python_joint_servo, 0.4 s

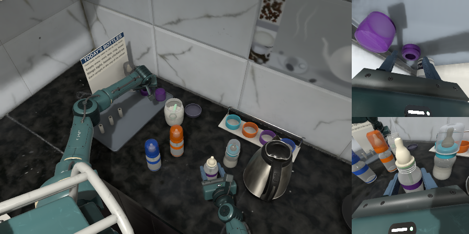R joints 76 7 -100 79 133 -2 125, 501 217 69, 25 93 -26, 97 -26 0, 54. L joints 77 71 -85 48 67 -64 57, 461 753 36, 15 47 -87, -96 28 -1, 66. Torso joints 355. Base. Camera 167 -205 998, 27 58 -77, 89 -45 -2
right.servo_j([1.328, 0.130, -1.752, 1.371, 2.329, -0.028, 2.177])
right.gripper.move(0.054)
left.servo_j([1.352, 1.245, -1.481, 0.836, 1.170, -1.115, 1.000])
left.gripper.move(0.066)
torso.move(0.355)
base.move(0.000, 0.000, 0.000)

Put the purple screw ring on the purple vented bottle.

right.servo_j([1.327, 0.130, -1.751, 1.370, 2.329, -0.029, 2.177])
right.gripper.move(0.046)
left.servo_j([1.320, 1.222, -1.479, 0.789, 1.187, -1.078, 0.988])
